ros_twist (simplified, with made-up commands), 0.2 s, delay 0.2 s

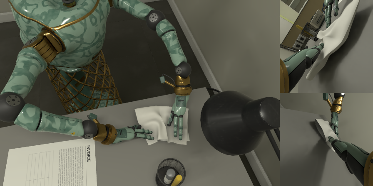R 425 -215 739, 18 2 -98, 72 68 15, 21, tips 46 87 63, 23 120 82, 4 120 95. L 531 -35 730, 16 -2 -99, -41 91 -9, 26, tips 46 -88 62, 22 -121 80, 4 -131 83. Camera 603 -443 1505, -29 47 -84, 85 53 0

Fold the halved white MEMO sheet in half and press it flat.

right_twist: {linear: {x: 0.005, y: 0.004, z: -0.042}, angular: {x: 0.00, y: 0.00, z: 0.00}}
right_gripper: {position: 0.023}
right_thumb: {thumb_x: 0.000, thumb_y: 0.000, thumb_z: 0.000}
right_index: {index_x: 0.000, index_y: 0.000, index_z: 0.000}
right_middle: {middle_x: -0.003, middle_y: 0.019, middle_z: -0.019}
left_twist: {linear: {x: -0.003, y: 0.014, z: 0.029}, angular: {x: 0.00, y: 0.00, z: 0.00}}
left_gripper: {position: 0.021}
left_thumb: {thumb_x: 0.000, thumb_y: 0.000, thumb_z: 0.000}
left_index: {index_x: 0.000, index_y: 0.000, index_z: 0.000}
left_middle: {middle_x: 0.000, middle_y: 0.000, middle_z: 0.000}
